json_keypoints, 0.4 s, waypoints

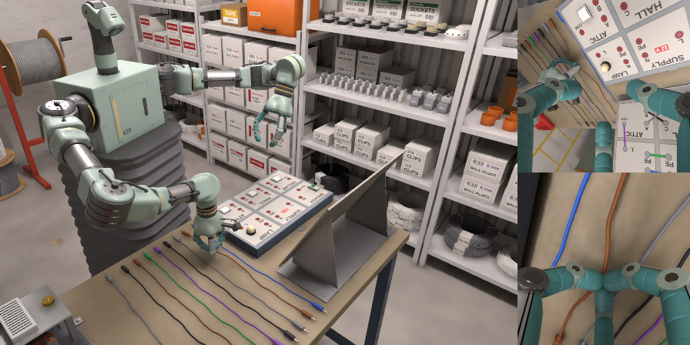R 442 -97 24, 1 3 -100, -33 -94 -3, 0, tips 0 -9 134, 7 4 134, -6 4 134. L 496 183 294, -11 -43 -90, 22 87 -44, 49, tips 0 33 146, 28 -16 146, -28 -16 146. Base. Camera 1012 -832 841, -41 76 -50, 88 47 -1
{"right": {"points": [440.3, -100.2, 144.1, 445.0, -87.8, 24.4, 438.4, -106.6, 23.9], "thumb": [0.0, -8.9, 133.9], "index": [6.7, 3.7, 133.5], "middle": [-6.3, 4.0, 134.1]}, "left": {"points": [508.6, 234.2, 402.0, 503.1, 212.7, 279.1, 488.0, 152.5, 309.8], "thumb": [0.0, 33.1, 146.4], "index": [28.2, -16.3, 146.1], "middle": [-27.9, -16.2, 146.2]}, "base": [0.0, 0.0, 0.000]}

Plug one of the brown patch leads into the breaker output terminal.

{"right": {"points": [470.4, -126.4, 255.5, 493.9, -96.1, 141.4, 481.0, -110.6, 136.6], "thumb": [0.0, -2.1, 129.4], "index": [-2.2, -1.7, 126.8], "middle": [3.6, -2.2, 126.9]}, "left": {"points": [507.7, 234.2, 402.4, 502.4, 212.8, 279.4, 487.2, 152.3, 310.2], "thumb": [0.0, 33.5, 146.8], "index": [28.3, -16.8, 146.8], "middle": [-28.0, -16.7, 146.8]}, "base": [0.3, 0.0, 0.000]}
